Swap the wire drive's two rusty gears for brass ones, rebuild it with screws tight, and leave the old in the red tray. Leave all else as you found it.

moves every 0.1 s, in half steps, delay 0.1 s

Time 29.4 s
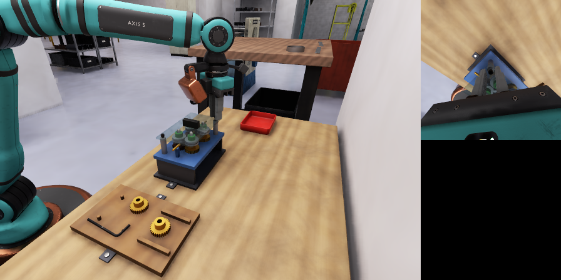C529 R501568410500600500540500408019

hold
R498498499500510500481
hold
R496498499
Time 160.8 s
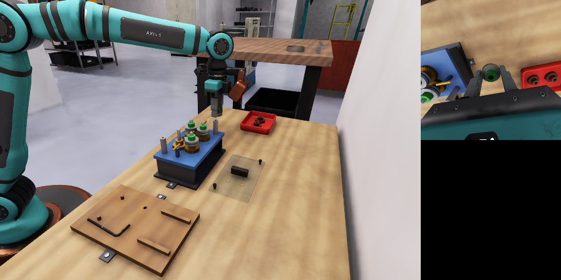C529 R502572438500600500541500591039

R456428428
R443456403
R429476383
R423488370
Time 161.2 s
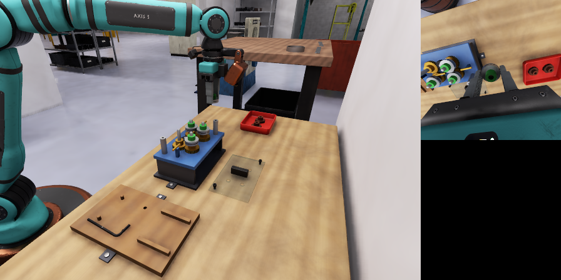C529 R496561428500600500541500591039

R422492366
R421496365
R423498368
R426502375
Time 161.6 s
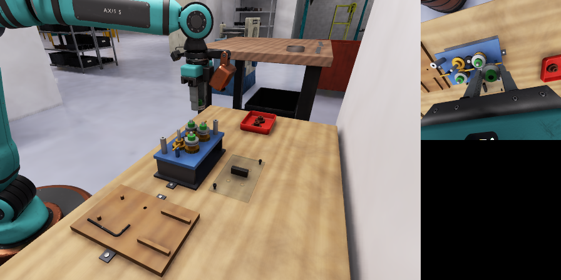C529 R486560410500600501541499591039

R438510397
R453520420
R471528450
R484528474
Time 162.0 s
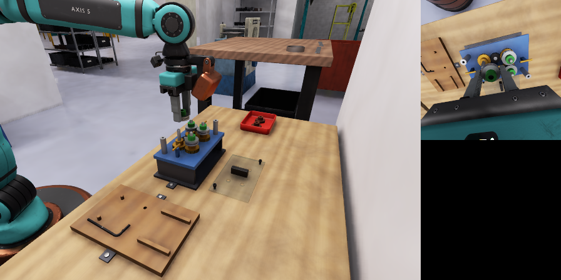C529 R476562393500600500541499591039

R491520491
R495510498
hold
hold
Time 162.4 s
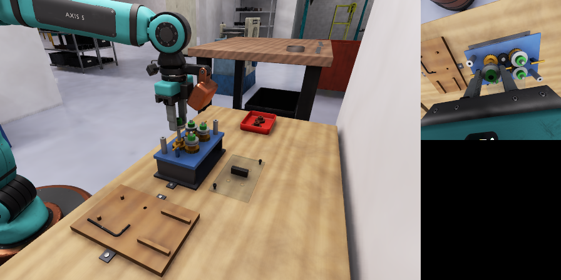C529 R474566390500600500541500591039

hold
R497498499
R497504499
R497508499
R497512499
R497512499
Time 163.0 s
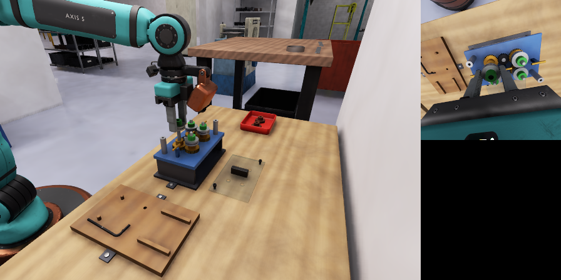C529 R474567390500600500541500591039

R497512499
R497514499
R497514499
R497514499
